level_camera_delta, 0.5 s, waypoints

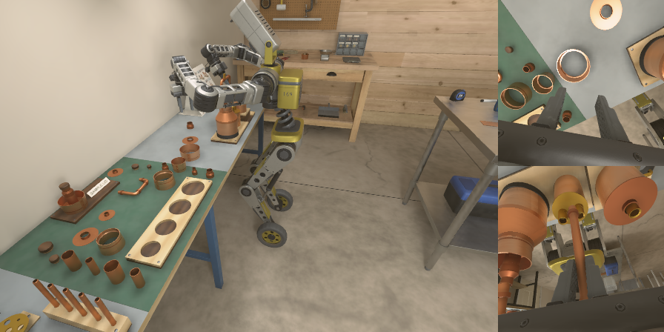R -131 439 1508, 53 83 -18, 33 0 94, 14. L -312 456 1160, 0 100 0, 85 0 52, 43. Base. Camera 720, -1 57 82, 100 2 0

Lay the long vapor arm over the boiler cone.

R512504466496490489486 L500500500
